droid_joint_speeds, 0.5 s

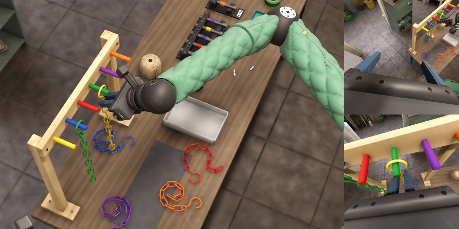R joints 86 49 -73 115 -136 85 68, 856 -219 370, 79 -9 -61, -11 -99 1, 13. L joints 88 49 -43 102 -92 89 -13, 796 267 621, 56 -47 -68, -81 -51 -31, 110. Torso joints 625. Camera 417 520 1665, 17 -50 -85, -95 -32 0

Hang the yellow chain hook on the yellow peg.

[0.00, 0.04, 0.03, 0.16, 0.02, 0.10, 0.07, 0.99, 0.00, 0.00, 0.00, 0.00, 0.00, 0.00, 0.00, 0.00, 0.000]
